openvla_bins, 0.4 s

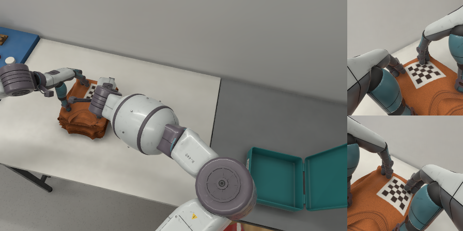R -280 -57 1025, -29 41 86, 9 -88 46, 98, tips 21 -3 153, 30 115 155, 6 118 154. L -383 -81 1024, 15 53 84, -36 82 -45, 105, tips 21 4 154, 30 -120 155, 6 -123 154. Base. Camera 986, 7 -47 -88

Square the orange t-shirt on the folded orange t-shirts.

128 130 128 128 129 128 240 129 124 127 128 132 128 128 132 128 128 129 127 128 128 128 236 128 130 128 128 126 128 127 127 128 128 128 128
